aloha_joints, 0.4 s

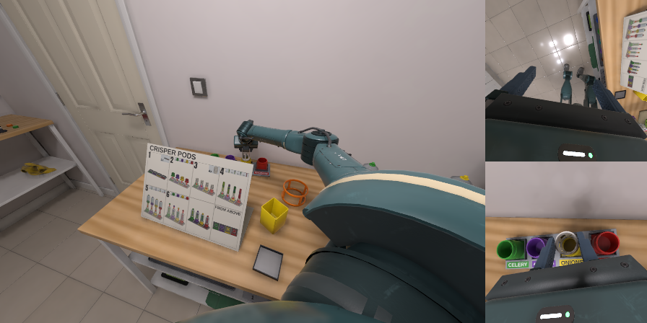R joints 72 52 -79 57 -129 57 58, 634 -549 122, 44 -41 -80, -67 -74 1, 42. L joints 129 42 -111 89 118 -97 43, 473 236 385, 0 0 -100, 0 -100 0, 110. Torso joints 425. Base. Head -41 36. Camera 96 -57 569, 61 -53 -58, -66 -75 0
[2.247, 0.739, -1.935, 1.546, 2.052, -1.700, 0.747, 1.00, 1.250, 0.916, -1.385, 0.988, -2.245, 0.998, 1.010, 0.38, 0.425, 0.000, 0.000, 0.000, -0.716, 0.625]

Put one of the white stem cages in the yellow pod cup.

[2.247, 0.740, -1.934, 1.546, 2.052, -1.699, 0.747, 1.00, 1.189, 0.878, -1.392, 0.925, -2.264, 0.924, 1.032, 0.34, 0.425, 0.000, 0.000, 0.000, -0.718, 0.625]
